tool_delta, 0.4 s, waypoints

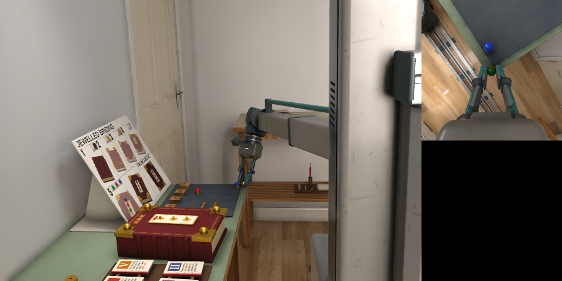R 95 491 1507, -26 91 -31, -76 0 65, 18. Camera 510, -1 22 98, 100 5 0

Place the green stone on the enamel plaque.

R507499488500499501495
